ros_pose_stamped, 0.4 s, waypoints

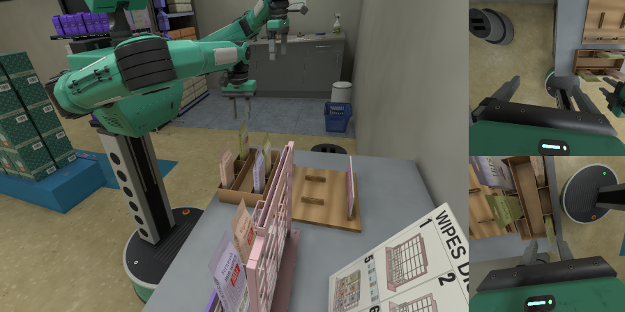R 456 91 231, 1 -1 -100, -98 -17 0, 40. L 496 351 393, 0 0 -100, 0 -100 0, 110. Base. Camera 875 -636 562, -46 72 -51, 87 49 -9
right_pose: {position: {x: 0.4559, y: 0.0910, z: 0.2314}, orientation: {x: 0.766, y: -0.643, z: 0.005, w: 0.002}}
right_gripper: {position: 0.0397}
left_pose: {position: {x: 0.4960, y: 0.3513, z: 0.3930}, orientation: {x: 1.000, y: 0.000, z: -0.001, w: 0.001}}
left_gripper: {position: 0.1100}
base: {forward: 0.0000, left: 0.0000, turn_left: 0.000}

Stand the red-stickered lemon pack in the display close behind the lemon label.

right_pose: {position: {x: 0.4437, y: 0.1136, z: 0.2231}, orientation: {x: 0.766, y: -0.643, z: 0.003, w: 0.002}}
left_pose: {position: {x: 0.4964, y: 0.3501, z: 0.3931}, orientation: {x: 1.000, y: 0.000, z: -0.001, w: 0.000}}
base: {forward: 0.0001, left: 0.0001, turn_left: 0.000}
